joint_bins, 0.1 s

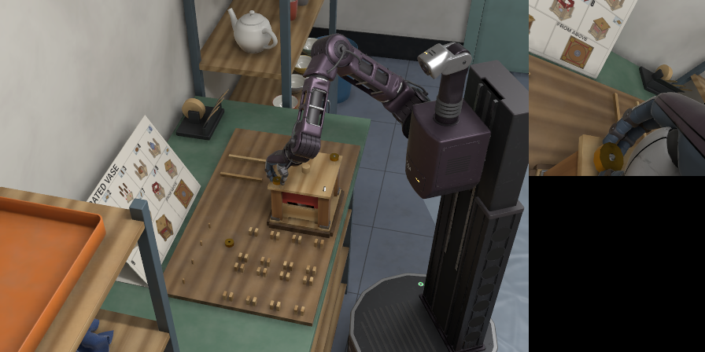R joints 135 11 -138 106 102 -77 136, 487 -102 187, 0 -1 -100, 48 -88 1, 18, tips 10 25 104, 21 55 105, 6 55 105, -8 36 47, -18 35 43. Torso joints 615. Base. Camera 828 1266 1468, -16 -73 -67, -97 25 -4

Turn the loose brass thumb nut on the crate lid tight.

128 128 128 128 128 128 128 9 125 123 131 129 130 129 128 131 130 128 128 128 128 128 128 128 128 128 128
